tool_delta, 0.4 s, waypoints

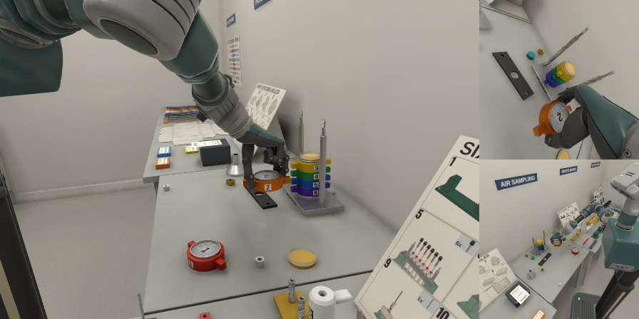R 47 270 681, 11 98 -14, 81 -1 58, 68, tips 15 5 124, 24 87 125, 6 88 125, -10 42 57, -22 41 51. Base. Camera 388, -2 31 95, 100 5 0

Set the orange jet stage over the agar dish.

R542583441503500512485t501522499i499488499m500490499r499501499l500500500
